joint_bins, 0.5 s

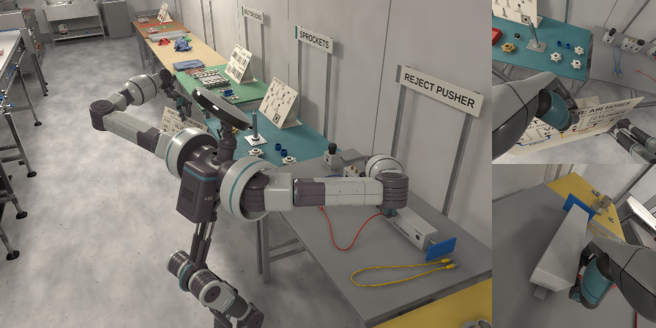R joints 113 50 -110 92 -99 102 -21, 693 -392 41, 1 8 -100, -45 -89 -8, 0, tips 21 42 133, 28 69 135, 9 56 79. L joints 83 119 -58 100 133 -89 6, 319 644 362, -42 -57 -71, -86 0 50, 0, tips 20 -48 152, 27 -65 154, 6 -66 154. Torso joints 488. Base. Camera -731 -1092 1240, 55 66 -51, 74 -67 -6

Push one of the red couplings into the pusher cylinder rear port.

128 128 128 128 128 128 128 1 128 128 128 128 128 128 128 128 128 128 128 128 128 128 128 128 0 128 128 128 128 128 128 128 128 128 128 128 128 128
